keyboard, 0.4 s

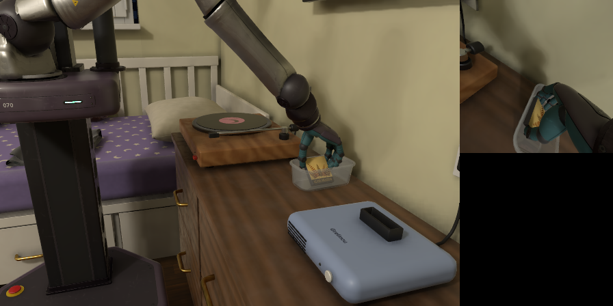R 223 332 866, -7 98 17, 93 0 36, 59, tips 15 11 124, 21 85 125, 4 85 125, -12 77 122, -27 80 109. Camera 387, 0 33 94, 100 0 0

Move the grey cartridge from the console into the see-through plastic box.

> z10 thumb -1 -32 4 index 0 23 2 middle 0 18 2 ring 0 10 0 little 0 9 -1
